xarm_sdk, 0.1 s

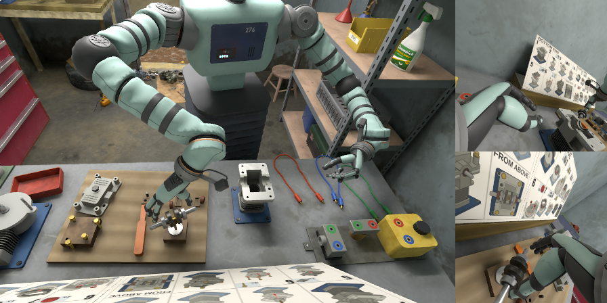R 541 -298 138, 0 0 -100, 19 -98 0, 76, tips 12 -5 104, 18 84 106, 3 84 105. L 541 137 157, -19 -95 -26, -98 20 0, 5, tips 13 -26 104, 13 -52 105, 5 -37 62. Base. Camera 871 -292 678, -65 24 -72, 29 96 6
right.set_servo_cartesian([540.6, -298.5, 138.1, 179.8, 0.3, 10.9])
right.set_gripper_position(802)
right.move_thumb(12.1, -4.7, 104.3)
right.move_index(18.1, 84.1, 105.6)
right.move_middle(3.3, 83.9, 105.3)
left.set_servo_cartesian([540.8, 136.9, 157.2, 179.7, -75.1, -101.2])
left.set_gripper_position(57)
left.move_thumb(12.8, -26.5, 104.4)
left.move_index(12.9, -52.0, 105.1)
left.move_middle(5.3, -36.9, 62.4)
base.move(0.0, 0.0, 0.0)

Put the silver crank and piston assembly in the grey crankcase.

right.set_servo_cartesian([539.9, -298.6, 125.5, 179.9, -0.2, 11.5])
right.set_gripper_position(800)
right.move_thumb(12.2, -4.6, 104.3)
right.move_middle(3.3, 84.0, 105.3)
left.set_servo_cartesian([540.6, 136.7, 157.4, 179.7, -75.0, -101.2])
left.set_gripper_position(60)
left.move_thumb(12.8, -26.3, 104.5)
left.move_index(12.5, -52.5, 105.1)
left.move_middle(4.6, -36.8, 62.5)
